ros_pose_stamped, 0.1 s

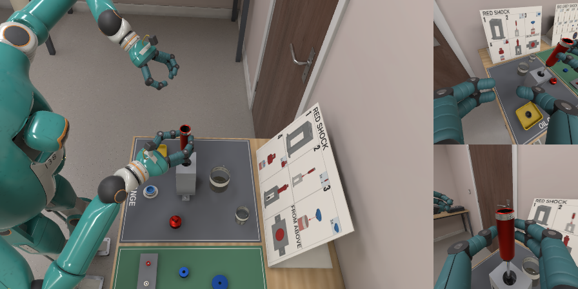R 514 -6 252, 69 73 0, 73 -69 0, 23, tips 0 -20 145, 12 20 146, -12 20 146. L 466 199 275, 74 -36 -57, -43 -90 0, 30, tips 0 24 129, 12 -23 130, -12 -23 131. Base. Camera 543 -592 972, 7 62 -78, 100 -2 7
right_pose: {position: {x: 0.5140, y: -0.0058, z: 0.2524}, orientation: {x: -0.651, y: -0.280, z: -0.648, w: 0.281}}
right_gripper: {position: 0.0227}
right_thumb: {thumb_x: 0.0000, thumb_y: -0.0200, thumb_z: 0.1446}
right_index: {index_x: 0.0115, index_y: 0.0198, index_z: 0.1460}
right_middle: {middle_x: -0.0115, middle_y: 0.0199, middle_z: 0.1460}
left_pose: {position: {x: 0.4662, y: 0.1985, z: 0.2746}, orientation: {x: 0.865, y: -0.198, z: 0.449, w: 0.104}}
left_gripper: {position: 0.0302}
left_thumb: {thumb_x: 0.0000, thumb_y: 0.0243, thumb_z: 0.1292}
left_index: {index_x: 0.0115, index_y: -0.0231, index_z: 0.1303}
left_middle: {middle_x: -0.0115, middle_y: -0.0229, middle_z: 0.1310}
base: {forward: 0.0000, left: 0.0000, turn_left: 0.000}

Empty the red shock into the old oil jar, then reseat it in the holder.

right_pose: {position: {x: 0.5140, y: -0.0058, z: 0.2464}, orientation: {x: -0.651, y: -0.280, z: -0.648, w: 0.280}}
right_gripper: {position: 0.0080}
right_thumb: {thumb_x: 0.0000, thumb_y: 0.0034, thumb_z: 0.1344}
right_index: {index_x: 0.0115, index_y: -0.0018, index_z: 0.1373}
right_middle: {middle_x: -0.0115, middle_y: -0.0008, middle_z: 0.1381}
left_pose: {position: {x: 0.4661, y: 0.1985, z: 0.2746}, orientation: {x: 0.865, y: -0.198, z: 0.449, w: 0.104}}
left_gripper: {position: 0.0306}
left_thumb: {thumb_x: 0.0000, thumb_y: 0.0246, thumb_z: 0.1289}
left_index: {index_x: 0.0115, index_y: -0.0232, index_z: 0.1302}
left_middle: {middle_x: -0.0115, middle_y: -0.0229, middle_z: 0.1309}
base: {forward: -0.0002, left: 0.0001, turn_left: 0.000}
